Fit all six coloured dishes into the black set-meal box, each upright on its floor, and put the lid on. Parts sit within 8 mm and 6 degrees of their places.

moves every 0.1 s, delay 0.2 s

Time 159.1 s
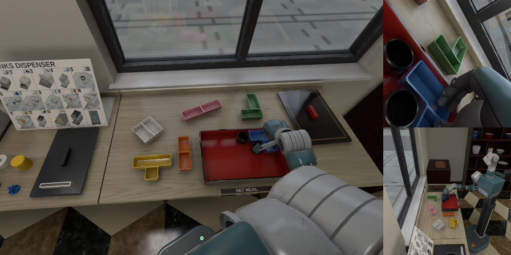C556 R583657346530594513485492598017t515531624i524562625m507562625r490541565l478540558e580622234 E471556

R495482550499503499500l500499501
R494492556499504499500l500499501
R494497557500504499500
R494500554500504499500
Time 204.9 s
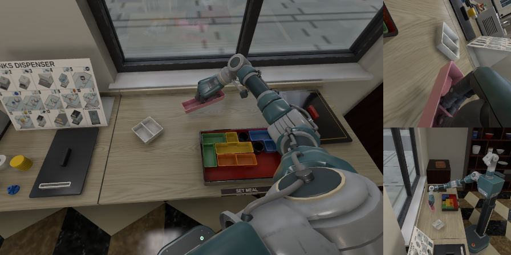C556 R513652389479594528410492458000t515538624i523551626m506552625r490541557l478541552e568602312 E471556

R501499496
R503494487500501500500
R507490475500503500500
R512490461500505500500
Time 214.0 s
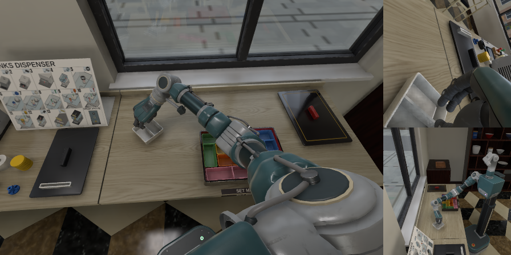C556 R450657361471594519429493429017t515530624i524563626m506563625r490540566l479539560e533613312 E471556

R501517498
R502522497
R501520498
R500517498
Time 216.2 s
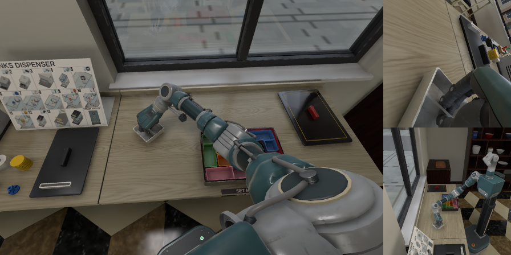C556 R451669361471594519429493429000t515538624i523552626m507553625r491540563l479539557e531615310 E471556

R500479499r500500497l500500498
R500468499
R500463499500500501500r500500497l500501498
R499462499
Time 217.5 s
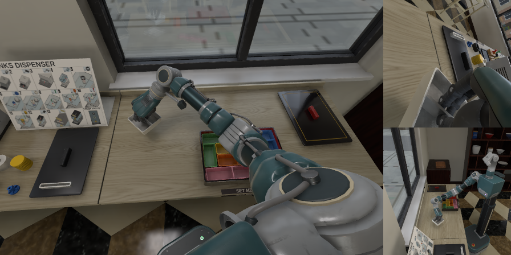C556 R451649361471594519430492429000t515538624i524551625m506553625r490541556l478542551e535612313 E471556

B486478500
B482470499
B478463499
B474458500
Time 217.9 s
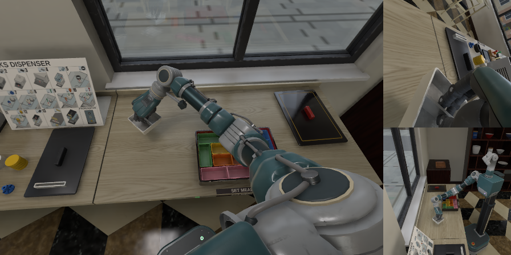C556 R451649361471594519430492429000t515538624i524551625m506553625r490543556l478542551e536612313 E471556

B471453500
B469449500
B467445500
B465443500
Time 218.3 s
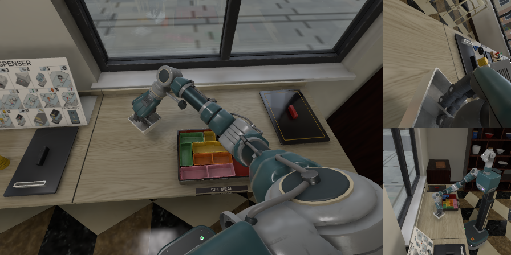C556 R451649361471594519430492429000t515538624i524551625m506553625r490543556l478542551e536612313 E471556

B464442500
B464442500
B465442500
B466444500
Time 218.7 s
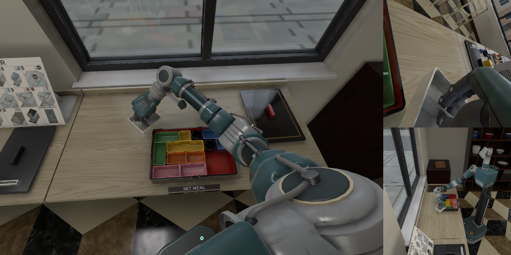C556 R451649361470594519430492429000t515538624i524551625m506553625r490543556l478542551e535612313 E471556

B467447499
B470451500
B473456500
B476461500
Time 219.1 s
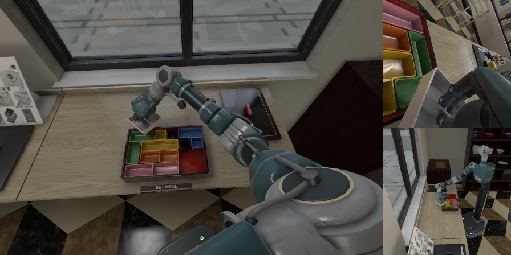C556 R450649361470594519430492429000t515538624i524551625m506553625r490543556l478542551e534612313 E471556

B480467500
B484474500
B489482500
B493490500
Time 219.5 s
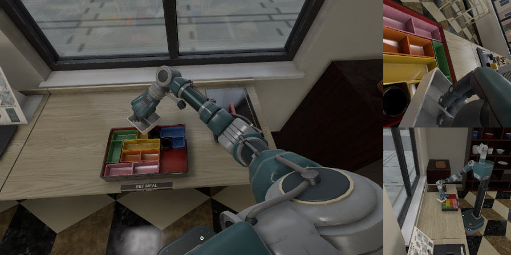C556 R450649361470594519430492429000t515538624i524551625m506553625r490543556l478542551e534612313 E471556

hold
hold
hold
hold
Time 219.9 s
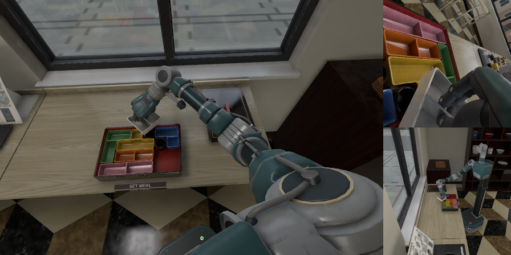C556 R450649361471594519430492429000t515538624i524551625m506553625r490543556l478542551e534612313 E471556

hold
hold
hold
hold
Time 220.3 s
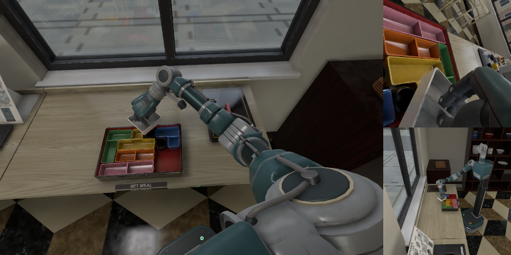C556 R451649361470594519430492429000t515538624i524551625m506553625r490543556l478542551e535612313 E471556

R504494491500504500500
R510489482500509500500
R517490472500514500500
R520495467500518500500
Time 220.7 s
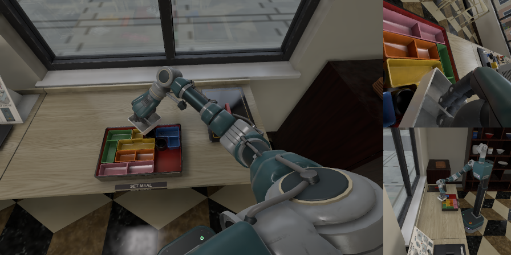C556 R453647358472594521426492433000t515538624i524551625m506553625r490543556l478542551e540614310 E471556

R521499463499520500500
R521499463499520500500
R521499463499520500500
R522499463499520500500e532512461
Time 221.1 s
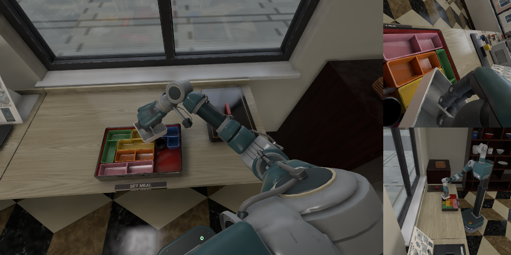C556 R461646345478594527411492455000t515538624i524551625m506553625r490543556l478542551e555621299 E471556

R522499463499520500500e528512458
R521500464499519500500
R518503467500517500500
R516508472500515500500
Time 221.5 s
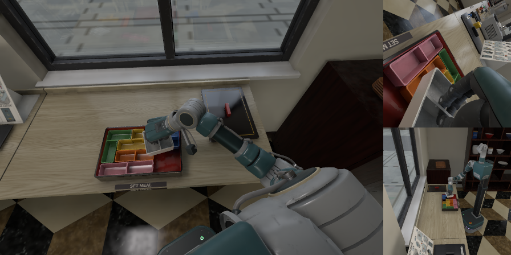C556 R470646331486594531402492481000t515538624i524551625m506553625r490543556l478542551e566625283 E471556

R511516480500511500500
R507520487500507500500i496490496m500493497
R502515494
R501506497
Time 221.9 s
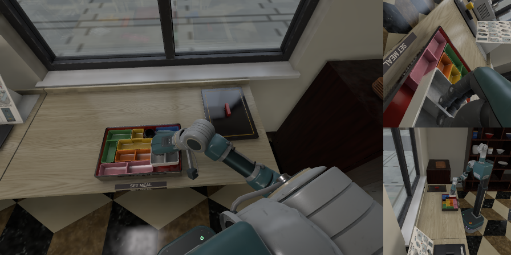C556 R475652323491594533400491498000t515538624i524551625m506553625r490543556l478542551e571627270 E471556

hold
hold
R499499499
hold
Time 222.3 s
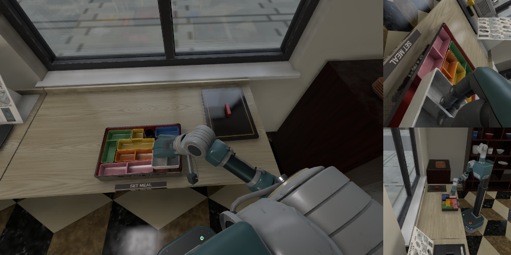C556 R476654323491594533400491498000t514538624i522551626m506553625r490543556l478542551e572628268 E471556

hold
R498499499
hold
R498500499
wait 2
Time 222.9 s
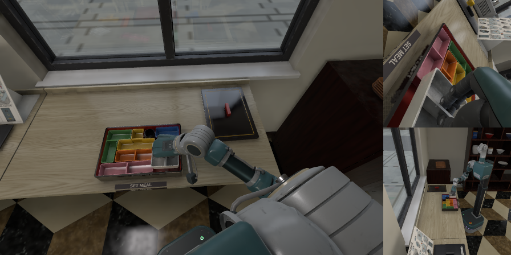C556 R475654323491594533400491498000t514538624i522551626m506553625r490543556l478542551e571628269 E471556

hold
R500507499499500501500
R501515499499499502500
R501520499499499502500e504500492
R500519499
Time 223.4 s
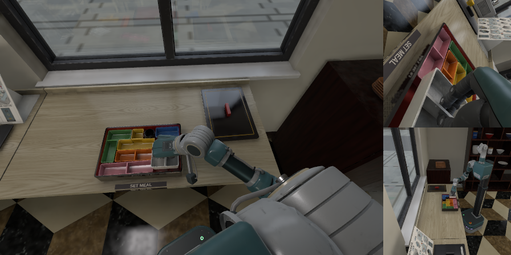C556 R475657323490594532401490498000t514538624i522551626m506553625r490543556l478542551e572628268 E471556

R499517499
R499515498
R500512498
R500510499
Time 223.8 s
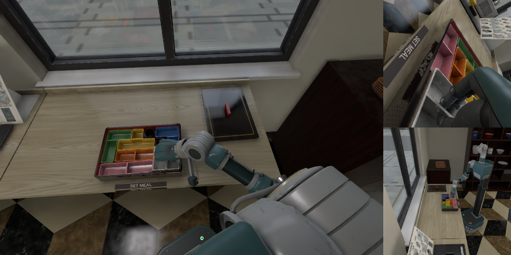C556 R475664323489594531401489497000t514538624i522551626m506553625r490543556l478542551e572628266 E471556

R500506499
hold
hold
Rt502513495i499493497m500494497
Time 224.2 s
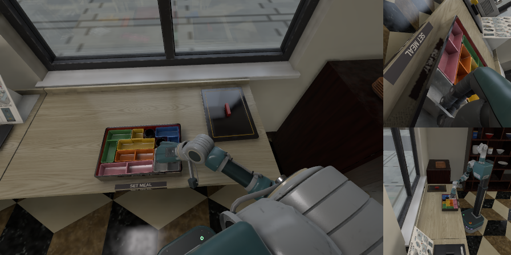C556 R475667323489594531401489497000t514538624i522551626m506553625r490543556l478542551e572628265 E471556

Rt501504499i500497499m500498499
Rt500499500i500501500m500501500
Rt500499500
Rt500498500i500502500m500502500
Rt500498500i500502500m500503500
Rt500494500i499508500m500507500r500499501l500499501
Rt501494500i500510500m500508500r500499502l500500503
Rt501496500i501508500r500498506l500499504
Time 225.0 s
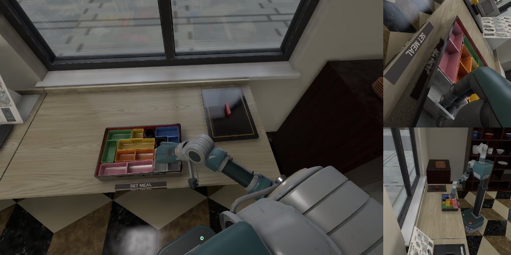C556 R475667323489594531401489497005t514535624i523554626m506556625r490543556l478542551e572628265 E471556

Rt501499500r500499504l501497504
R499498499r500497504l501498505
R499489499r500498503l500500503
R500478500r500499503l500500503
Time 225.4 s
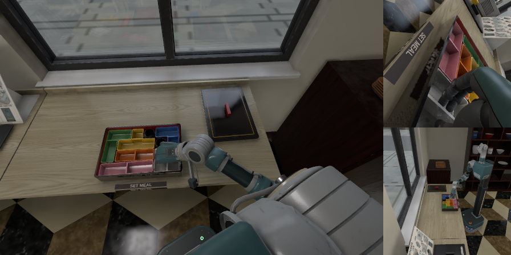C556 R475667323489594531401489497018t515530624i523563626m506563625r490541561l478540555e572628265 E471556

R504466503r500500502
R510462509r500500502e509493514
R522467521501499500500r500501502e517486519
R533478531e524480521
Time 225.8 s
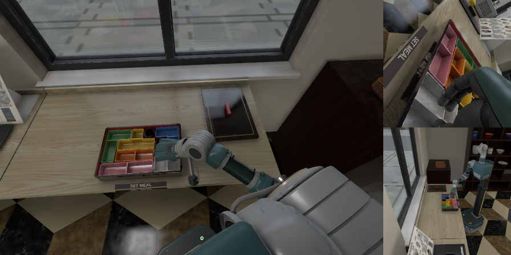C556 R476657324489594531401489497018t515530624i524563626m506563625r490539564l478539559e574626269 E471556

R540489538500499499500e529476520
R542496539e526476516
R542499540501499499500e523477513
R542500539
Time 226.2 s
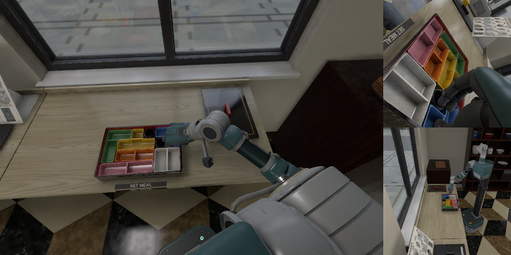C556 R489649337489594532401489496018t515530624i524563626m506563625r490540566l478539559e583618276 E471556

R542500539
R542500539500500499500
R542500540501499499500
R542500540
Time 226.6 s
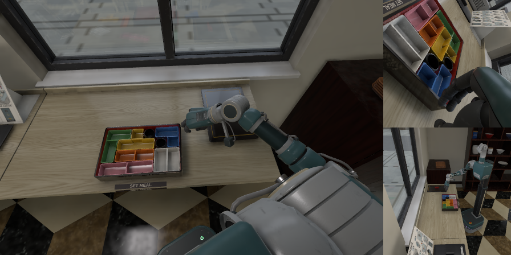C556 R506649352488594532401490495018t515530624i524563626m506563625r490540566l478539559e590610281 E471556

R542500540501499499500
R542499539
R541500538501499498500
R539500537
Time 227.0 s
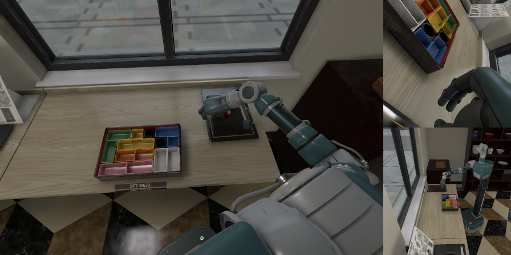C556 R523649369489594533401490493018t515530624i524563626m506563625r490540566l478539559e591605287 E471556

R535502533
R531505528
R524510521
R516513514501500499500
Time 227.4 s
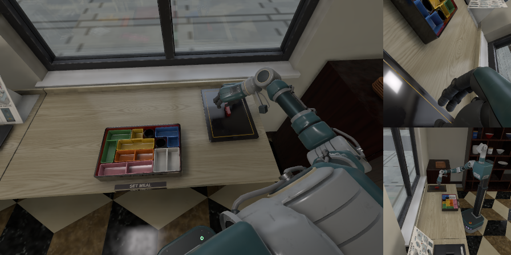C556 R539650383489594533401491492018t515530624i524563626m506563625r490540566l478539559e587603295 E471556

R508510506
hold
hold
hold
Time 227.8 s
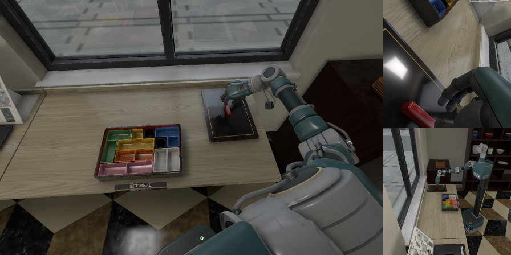C556 R545655388489594533401492492018t515530624i524563626m506563625r490540566l478539559e585603298 E471556

hold
hold
R500499499
hold
hold
R500498498
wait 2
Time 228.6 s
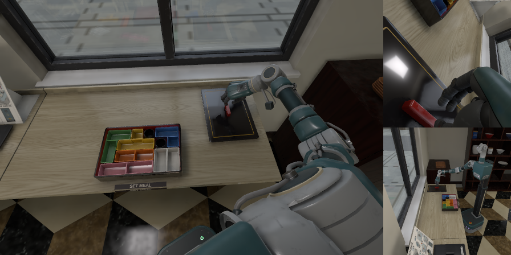C556 R545654389490594533401492492018t515530624i524563626m506563625r490540566l478539559e585603298 E471556

R499509499500499500500t500494501i500506500m500506500
R498518499500499499500
R498523499t500495500
R500520499
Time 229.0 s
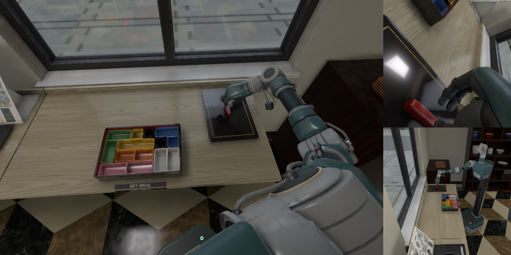C556 R544658389490594533401492491026t515527625i524567626m506567625r490540566l478539559e583604298 E471556

R500517498
R500513498
R499507499
hold
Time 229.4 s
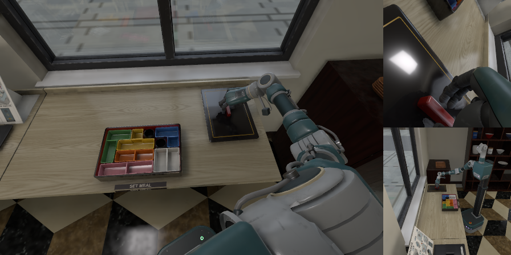C556 R545665389490594533401493491030t515525624i524569626m506569625r490540566l478539559e580606299 E471556

R500499499
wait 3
Rt500503500i500496500m500497500
Rt500505500i500494500m500495500
Ri500494500m500495500
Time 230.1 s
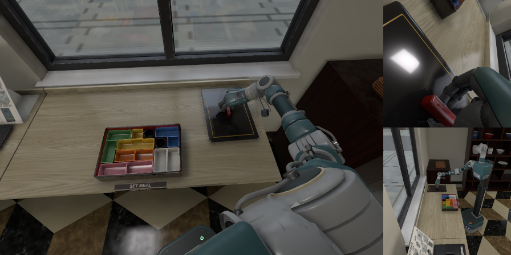C556 R545666389490594533401493491030t515525624i524569626m506569625r490540566l478539559e580607299 E471556

Rt500504500i500493500m500495500
Rt500504500i500493500m500495500
Ri500498499m500495500
Rt500504500m500500499
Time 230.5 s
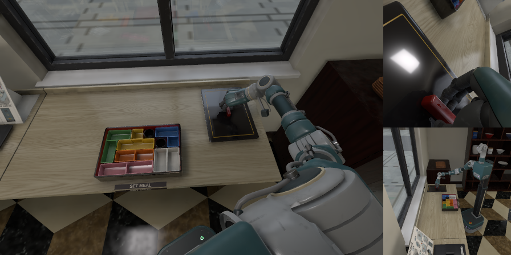C556 R545666389490594533401493491018t515530624i524562626m506563626r490540566l478539559e580607299 E471556

Rt500501500i500496499m500499499
Rt500505499i499493499m500497499r500500499
Rt501510497i499490498m499493498r500500497l501500497
Rt501513495i498490497m499492497
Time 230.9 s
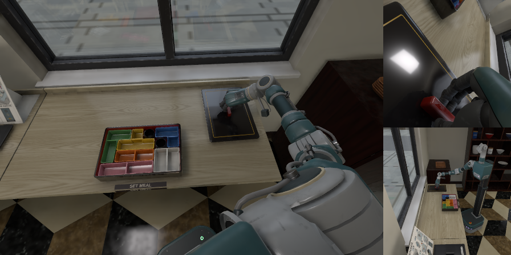C556 R545666389490594533401493491014t515532624i524560626m507562625r490540566l478539559e580607299 E471556

Rt501514495m499494497r500500497
R500498498t501515495r500500497l501500498
R499491498m500494498l500500498
R499482499r500500497l500500498
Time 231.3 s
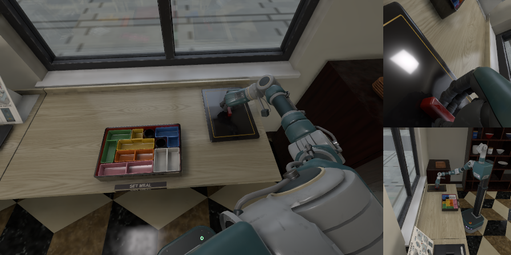C556 R545666389490594533401493491012t515532624i524558626m506559625r490540562l479539556e580607299 E471556

R499471500r500500497l500500498
R499465498
R499465498r499501498l500501498
R499469498
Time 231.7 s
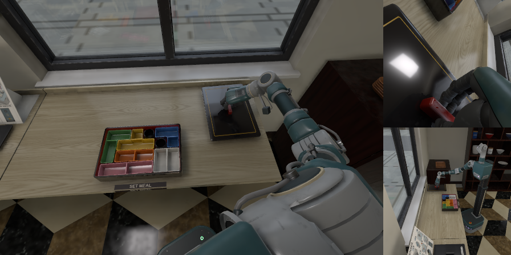C556 R544659389490594533401493491012t515532624i524558626m506559625r491540559l479539554e583604298 E471556

R500480499
Rr500501499l500501499
hold
hold
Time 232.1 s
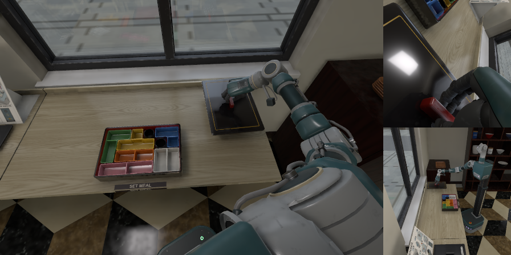C556 R544650388490594533401493491012t515532624i524558626m506559625r490541558l479540552e586602298 E471556

Rr500501499l500501499
R495494496500498500500
R488488491500494500500
R478485486500490500500
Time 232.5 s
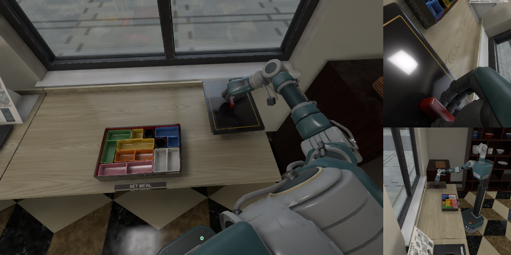C556 R544650388490594533401493491012t515532624i524558626m506559625r490542557l478542551e586602298 E471556

R469489480500486500500
R462494477500483501500
R459497475500481501500
R458498474500481500500
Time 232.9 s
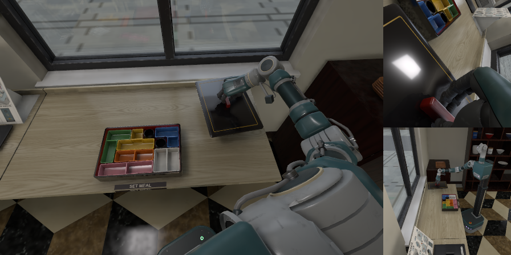C556 R535646383485594531403493476012t515532624i524558626m506559625r490542556l478542551e584602299 E471556

R458498474500480500500
R459498474499480500500
R458498475499481501500
R458498475500481500500
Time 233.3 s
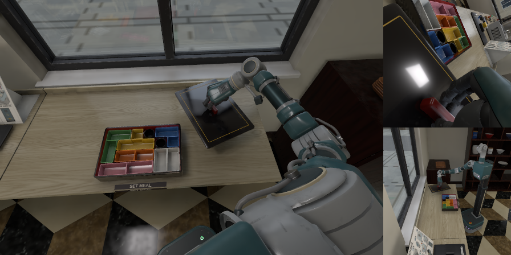C556 R518646373477594526413493451012t515532624i524558626m506559625r490542556l478542551e579605302 E471556

R458498474500481500500
R459498474500480500500
R459498475500481501500
R458498475500481500500
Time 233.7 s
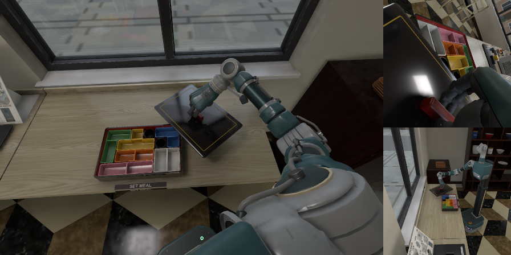C556 R501646363471594519429493430012t515532624i524558626m506559625r490542556l478542551e570608306 E471556

R458498475499481500500
R458498475500480500500
R458498475500481500500
R458498475500481500500
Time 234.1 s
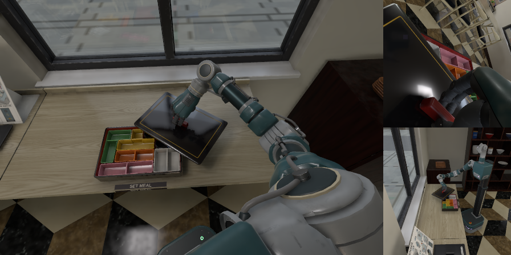C556 R484646354467594510450492414012t515532624i524558626m506559625r490542556l478542551e558610310 E471556

R458498475500481500500
R459498476500481500500
R460497476500481500500
R463498477500483500500
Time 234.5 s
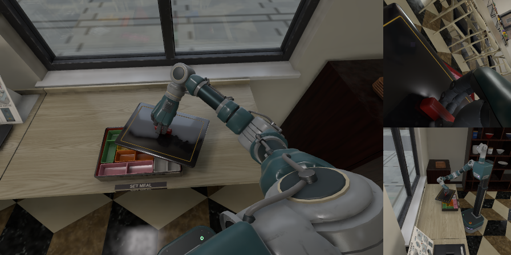C556 R468646344466594502475493403012t515532624i524558626m506559625r490542556l478542551e543610314 E471556

R467499479500485500500e468490509
R473503483500488500500e475488509
R479506488500490500500e479490506
R486507491500494501500
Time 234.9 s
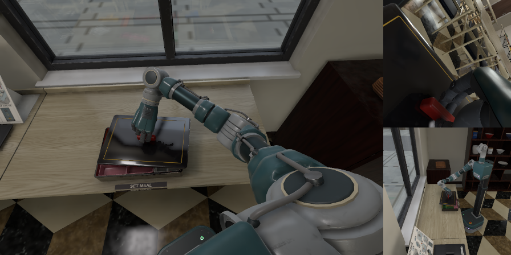C556 R454646335467594493498492400012t515532624i524558626m506559625r490542556l478542551e530607317 E471556

R494503495500497500500
hold
hold
hold
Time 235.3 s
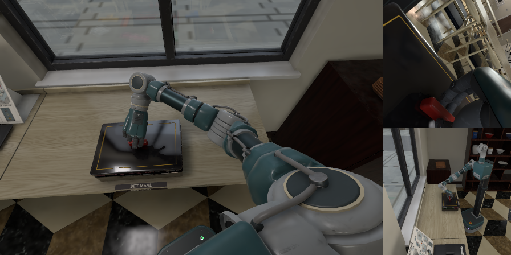C556 R449648333467594490506492401012t515532624i524558626m506559625r490542556l478542551e526606317 E471556

R500506500
R500513500
R500516499
R500512499
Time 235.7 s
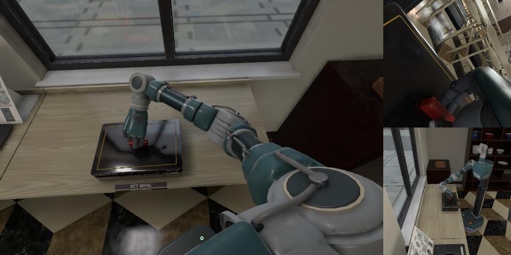C556 R449650333467594490506492400012t515532624i524558626m506559625r490542556l478542551e526607317 E471556

R500506498
hold
hold
hold
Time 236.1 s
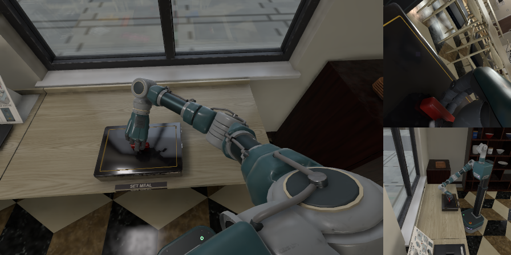C556 R449655333467594490506492401012t515532624i524558626m506559625r490542556l478542551e525608316 E471556

hold
R500500499t502512496i499494498m500496498r500501500
Rt500504499i500498499m500499499
Rt500499500i500501500m500501500r500499500
Rt500499500i500501500m500501500r500499500
Rt500498500i500502500m500502500
Rt500498500i500502500m500502500
Rt500494500i500507500m500506500r500500501l500499501
Rt500491500i500511500m500510500r500498503
Rt500494500r500499506l501498505
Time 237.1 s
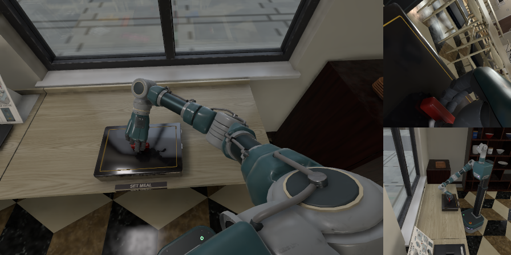C556 R449655333467594490506492400019t515528624i524562626m506563625r490542556l478542551e525608316 E471556

Rr500499504l501499504
Rr500500503l501499506
Rr500500502
R499497499r500500502l500499504
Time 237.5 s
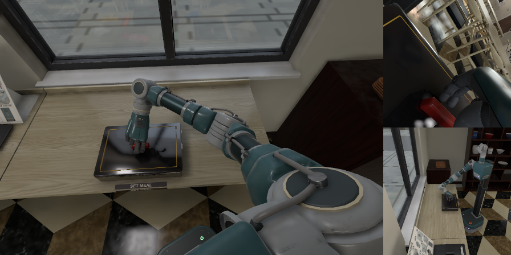C556 R449655333467594490506492400034t515522624i524571626m506571625r490540562l479540556e525608316 E471556

R499489499r500500502l500500502
R499478499r500500502l500500501
R500467499500500499500r500500502e503489509
R500459498e506483514
